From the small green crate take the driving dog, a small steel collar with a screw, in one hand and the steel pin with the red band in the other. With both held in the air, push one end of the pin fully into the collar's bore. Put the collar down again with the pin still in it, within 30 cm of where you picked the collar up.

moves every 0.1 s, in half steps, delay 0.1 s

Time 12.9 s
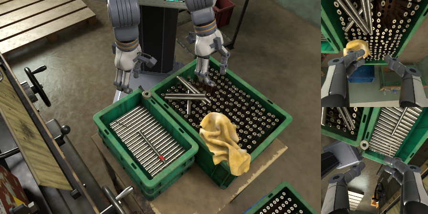C556 R479650374500600501465501407043t500469645i512529646m488530646e474592398 L547647378534590471574494567044t500531645i512470646m488470646e528597421

R465480491498462500500
R465482491498462502500
R463482491500462502500 L485500503
R463482491500462500500 L462504507
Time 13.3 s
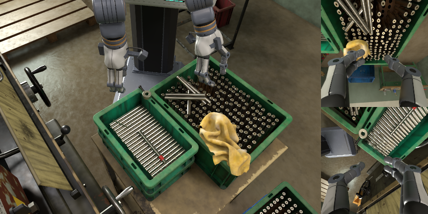C556 R472647372500600500488500401043t500469645i512529646m488530646e470590397 L547647378534590471574494567044t500531645i512470646m488470646e528597421

R463484491500462500500 L435508509
R463486491500462500500 L410512512500502500500
R465486491500462500500 L395516514
R465488491500462500500 L389518514
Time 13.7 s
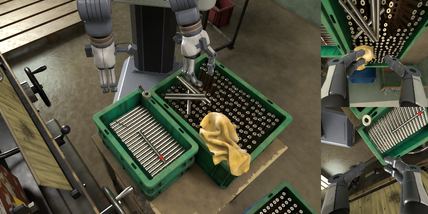C556 R465644369500600500516500401043t500469645i512529646m488530646e463588394 L535649380534590471574494567044t500531645i512470646m488470646e518598422

R467488491500460500500 L389516514
R467488491500460502500 L391516515
R465490491500462502500 L398518512500502500500
R465492491500462500500 L409520508
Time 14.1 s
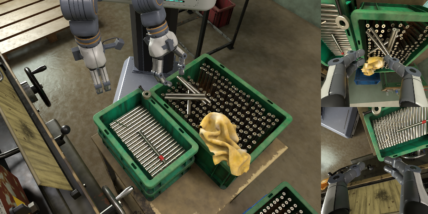C556 R458642367500600500543500410043t500469645i512529646m488530646e458586392 L512653382534590471575494566044t500531645i512470646m488470646e500602424

R465492491500462500500 L422522503
R465492491500462500500 L435526499
R465492491500462500500 L445528497
R465492491500462500500 L456526497
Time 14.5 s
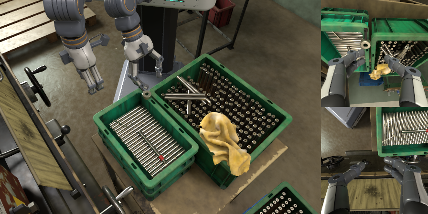C556 R450641365500600500568500427043t500469645i512529646m488530646e450585389 L494659382534589471575493566044t500531645i512470646m488470646e484607423

R465492491500462500500 L468518498
R467492491500460500500 L486508499
R467492491498462500500
R469494494498466502500 L502498502
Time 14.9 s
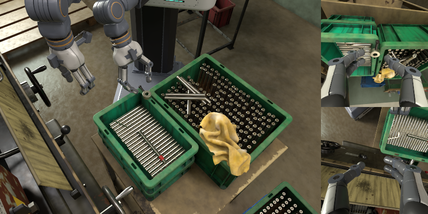C556 R443640363500600501584500445043t500469645i512529646m488530646e445584387 L488663382534590471575493566044t500531645i512470646m488470646e480609422

R475494495500472502500
R484496497500482500500
R492496498500490500500
hold
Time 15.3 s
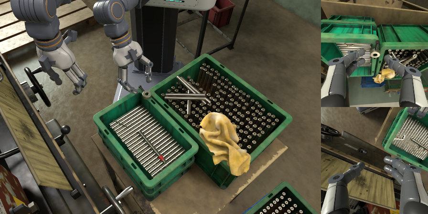C556 R438640361500600500593500464043t500469645i512529646m488530646e440583386 L488663382533590471575494566044t500531645i512470646m488470646e480609422

hold
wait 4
R504498503
hold
hold
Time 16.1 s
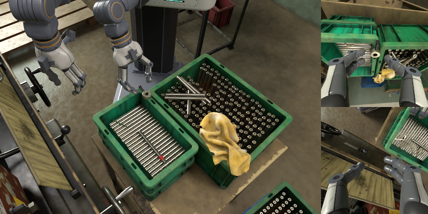C556 R438640361500600500594500465043t500469645i512529646m488530646e441583386 L488663382533590471575494566044t500531645i512470646m488470646e480609422

R500496502
Rt500499501i500501501m500500501
Rt500493502i500507502m500506502
Rt500479504i500520504m500520504
Rt500467502i500532502m500532502
Rt500464498i500533499m500533499
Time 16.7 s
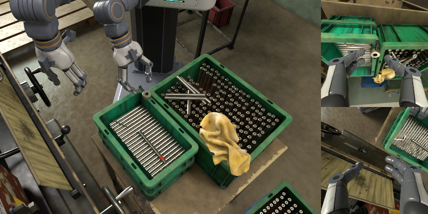C556 R438640361500600500594500465067t500457649i512541650m488541650e441583386 L488663382533590471575494566044t500531645i512470646m488470646e480609422

Rt500474497i500525497m500526497
Rt500486497i500516497m500515497
Ri500508498
Rm500503499
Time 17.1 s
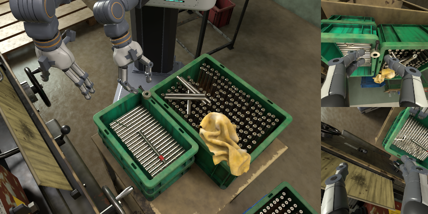C556 R438640361500600500594500465126t500426646i512572647m488572647e441583386 L488663382533590471575494566044t500531645i512470646m488470646e480609422

R502498502500498500500t500504499i500497499m500497499 L502498502
R502498502500492500500t500512500i500488500m500489500 L509506498
R502496502500482500500 L513514495
R502496502500474500500t500510500i500489500m500489500 L516516493
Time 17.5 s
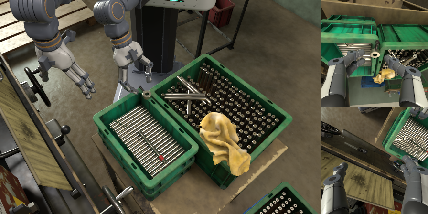C556 R438640361500600500594500467121t500430646i512569647m488569647e441583386 L489664382533590471575494566044t500531645i512470646m488470646e481610422

R500496502500468500500t500507499i500489499m500490499 L514516493
R500498502500464500500t500506499i500489499m500490499 L511514494
R500498502500466500500t500505500i500489500m500489500 L509514496
R502498502500474500500t500506500i500487497m500488498 L509514498
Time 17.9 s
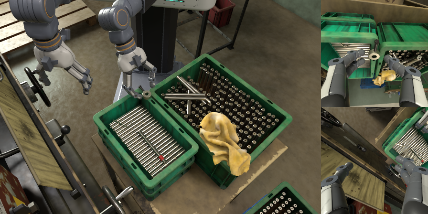C556 R438640361500600500599500488096t500442646i512554646m488555647e441583386 L491667380533590471575493566044t500531645i512470646m488470646e483613420

R502496502500482500500t500507500i500487493m500488495 L507514497
R502496502500490500500t500508500i500487489m500488490
Rt500509499i500488487m500487486
Rt500509496i500489491m500489489
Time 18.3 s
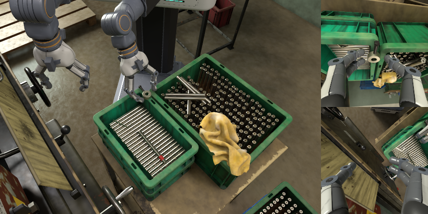C556 R438640361500600500600500503070t500450646i512536638m488538640e441583385 L493670379533590471575493566044t500531645i512470646m488470646e484615419

Rt500509492i500490494m500490493 L502498502
Rt500509489i500491498m500490498
Rt500512487i500494499m500494499
Rt500511491i500495500m500495500
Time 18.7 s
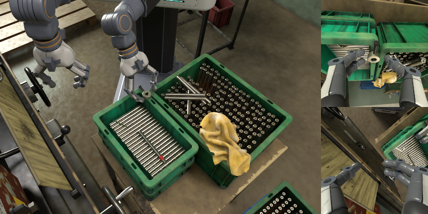C556 R438640361500600500600500502048t500461639i512526631m488527631e441583385 L493671379533590471575494566044t500531645i512470646m488470646e484615419

Rt500509495m500496500 L502498502
Rt500506499
Rt500505500
Rt500504500m500500499
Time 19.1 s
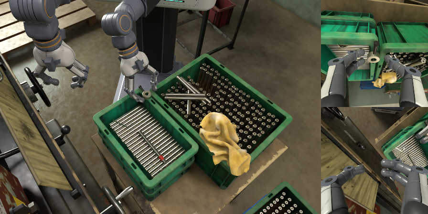C556 R438640361500600500600500502030t500473629i512521630m488521631e441583385 L493671379533590471575494566044t500531645i512470646m488470646e484615419

Rt500505499i500498499m500498499
Rt500501500i500499500m500499500 Lt500492500i500508500m500508500
Rt500503498i500496499m500496499 Lt500488500i500512500m500512500
Rt500501501i500500501m500501501 Lt500488500i500512500m500512500
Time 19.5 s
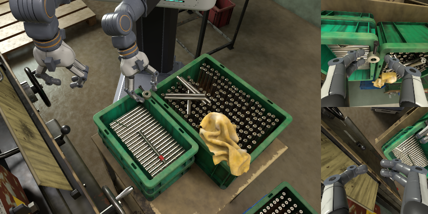C556 R438640361500600500600500502025t500477629i512520630m488519630e441583385 L493671379533590471575494566037t500528645i512473647m488473647e484615419

Lt500498500i500502500m500502500
Lt500489496i500508497m500509497
Ri500501500m500501500 Lt500478489i500517493m500517493
Lt500470484i500523490m500524490
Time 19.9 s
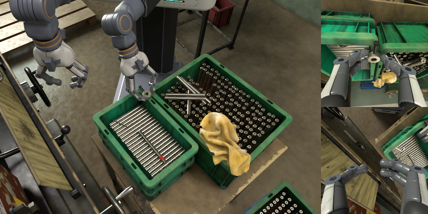C556 R438640361500600500600500502024t500478630i512519631m488520631e441583385 L493671379533590471575494566024t500521645i512480646m488480647e484615419

Lm500523490
Lt500473486i500523490m500525489
hold
hold
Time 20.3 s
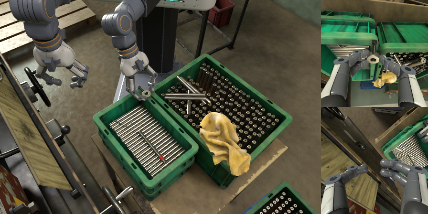C556 R438640361500600500600500502024t500478630i512520631m488520631e441583385 L493671379533590471575494566020t500518643i512482646m488481646e484615419

L505476503
L511456506
L515444505
L518446500498500500500
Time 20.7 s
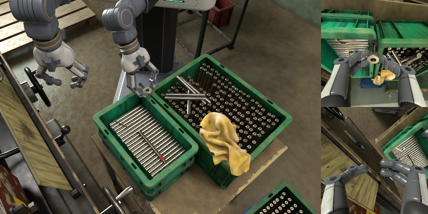C556 R438640361500600500600500502024t500478630i512520631m488520631e441583385 L495664379533590471575494565020t500518643i512482646m488481646e486610420

L526456481487502502500
L535472460477504504500
L540486441468504506500
L545492427462506505500
